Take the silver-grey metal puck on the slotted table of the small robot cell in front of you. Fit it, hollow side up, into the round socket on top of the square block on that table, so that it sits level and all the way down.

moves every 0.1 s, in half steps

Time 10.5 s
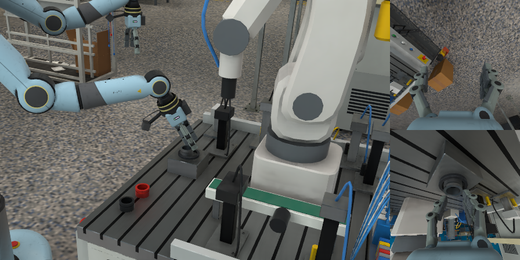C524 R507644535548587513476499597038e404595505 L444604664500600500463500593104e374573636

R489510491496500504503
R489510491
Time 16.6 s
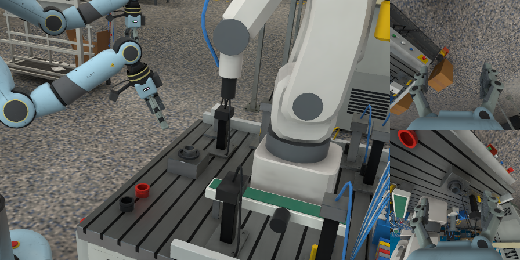C524 R484622529541590510476500597104e393602496 L444604664500600500463500593104e374573636

hold
hold
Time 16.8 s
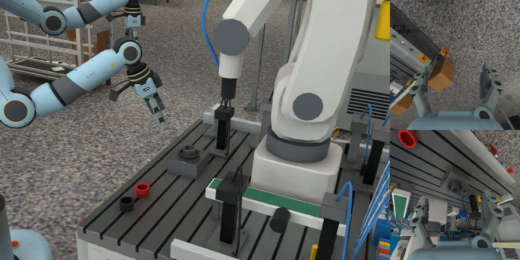C524 R484622529541590510476500597104e393602496 L444604664500600500463500593104e374573636

done
